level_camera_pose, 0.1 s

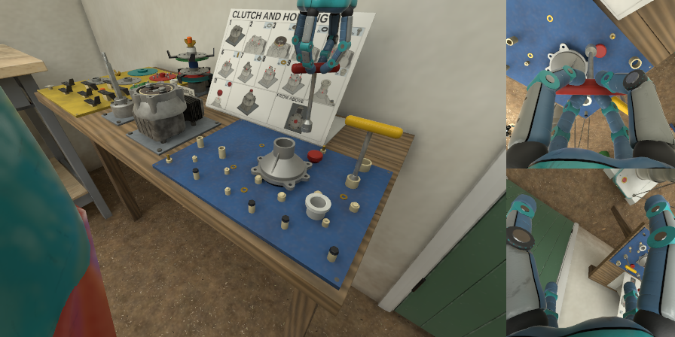R 394 -212 -61, 0 100 0, -68 0 73, 126, tips 0 -73 123, 72 0 123, 0 72 123, -72 0 123. L 109 90 414, 0 100 1, 67 -1 74, 18, tips 0 16 122, 17 0 122, 0 -15 123, -15 0 123. Base. Head 47 37. Camera 1089, 0 61 79, 100 0 0
R598447235500600500432500573126t500500500i500500500m500500500r500500500 L527523353500600501567499574018t500500500i500500500m500500500r500500500 B500500500 E500500

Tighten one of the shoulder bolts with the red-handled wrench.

L519521357500600501552499586003t500482490i474500485m500526484r525500484
